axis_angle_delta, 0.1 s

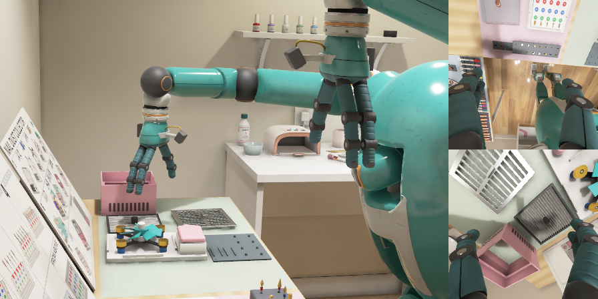R 542 -330 98, 0 -1 -100, 65 76 -1, 126, tips 0 -82 141, 12 82 141, -12 82 142. L 383 302 318, 0 0 -100, 0 -100 0, 126, tips 0 75 145, 12 -74 147, -12 -74 147. Base. Camera 746 1070 481, -25 -95 -21, -97 25 4

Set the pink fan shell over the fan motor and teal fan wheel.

right position: 2.4 -6.0 0.4; rotation: -0.01 0.01 1.00 19.5; thumb: 0.0 0.5 0.2; index: 0.0 -0.5 0.2; middle: 0.0 -0.5 0.2
left position: 0.0 0.0 0.0
base: 0.0 0.0 0.0
